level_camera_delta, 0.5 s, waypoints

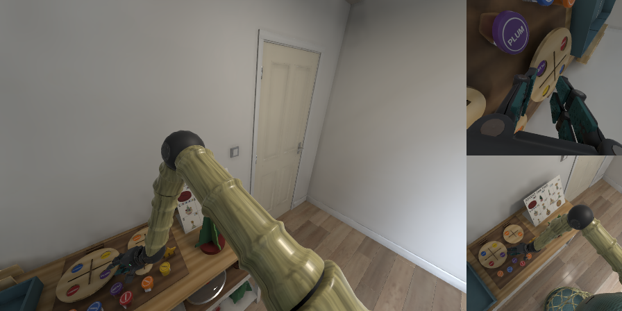R -515 730 438, -84 53 7, -53 -85 4, 33. Camera 829, 0 40 92, 100 0 0

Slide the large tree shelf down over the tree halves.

R471553501500499500500
